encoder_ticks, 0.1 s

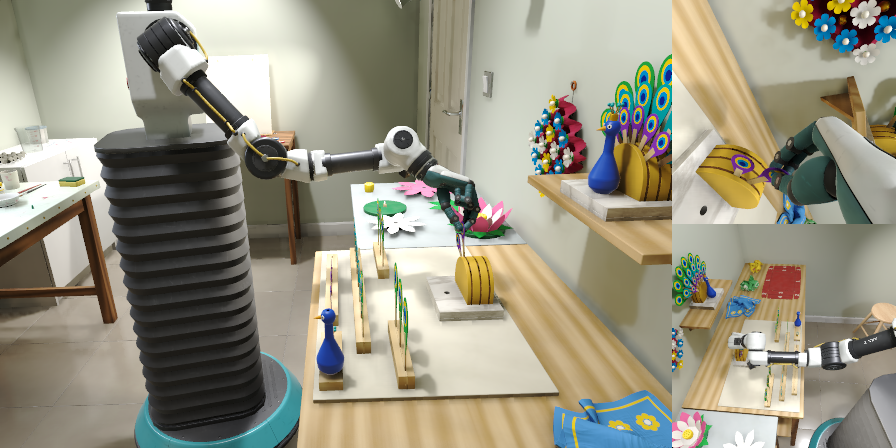R joints 33 17 60 -22 -53 2, 599 -493 949, -2 -57 -82, 98 -16 8, 0, tips 15 41 124, 24 52 125, 6 52 126, -10 43 55, -22 42 51. Torso joints 445. Base. Camera 128 -1397 1332, 19 92 -35, 97 -22 -4
2419,2236,2732,1801,1449,2068,0,15,41,124,24,52,125,6,52,126,-10,43,55,-22,42,51,445,0,0,2048

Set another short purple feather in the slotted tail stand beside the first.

2416,2239,2711,1799,1472,2078,0,17,59,117,21,43,122,5,43,121,-11,44,55,-22,42,50,445,0,0,2048
